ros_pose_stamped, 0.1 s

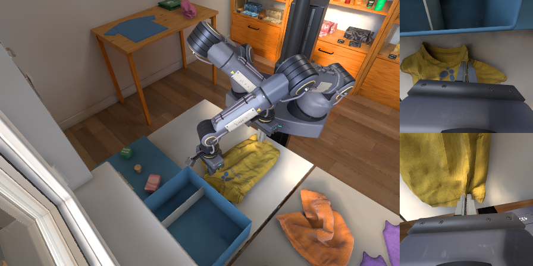R 271 22 31, 0 0 -100, -37 -93 0, 3. L 530 -79 30, -1 0 -100, -37 -93 1, 4. Base. Camera 977 216 814, -55 -41 -72, -54 84 -6
right_pose: {position: {x: 0.2711, y: 0.0222, z: 0.0306}, orientation: {x: -0.982, y: 0.187, z: 0.000, w: 0.002}}
right_gripper: {position: 0.0032}
left_pose: {position: {x: 0.5302, y: -0.0791, z: 0.0295}, orientation: {x: 0.982, y: -0.188, z: -0.003, w: 0.002}}
left_gripper: {position: 0.0035}
base: {forward: 0.0000, left: 0.0000, turn_left: 0.000}

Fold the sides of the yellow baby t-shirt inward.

right_pose: {position: {x: 0.2720, y: 0.0250, z: 0.0471}, orientation: {x: -0.983, y: 0.185, z: 0.000, w: 0.002}}
right_gripper: {position: 0.0008}
left_pose: {position: {x: 0.5311, y: -0.0744, z: 0.0468}, orientation: {x: 0.983, y: -0.184, z: -0.004, w: 0.002}}
left_gripper: {position: 0.0017}
